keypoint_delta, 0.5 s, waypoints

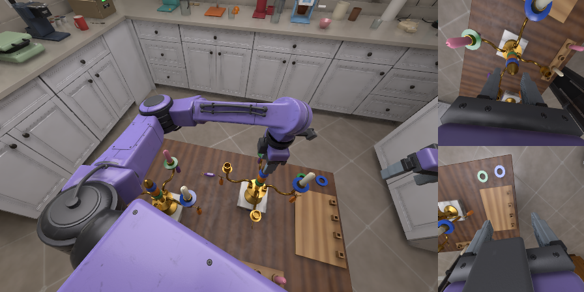R 538 450 212, 2 99 11, 98 0 -19, 80. L 156 473 270, 0 100 0, -3 0 -100, 42. Base. Head 29 54. Camera 809, 0 81 58, 100 0 0

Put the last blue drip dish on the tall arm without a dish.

R484646560523492553515490524 L418450585531500507466501490 B500500500 E499500
